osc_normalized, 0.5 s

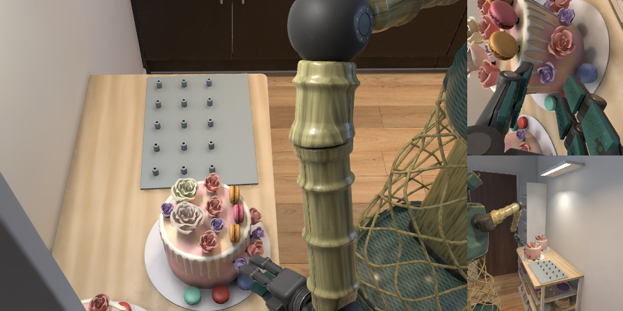R 710 -60 161, 7 -81 -59, -13 58 -81, 40. Camera 1009 277 1169, -34 -49 -80, -82 58 0

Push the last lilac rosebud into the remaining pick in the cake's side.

[-0.031, 0.348, 0.451, 0.004, 0.001, 0.001, -0.44]
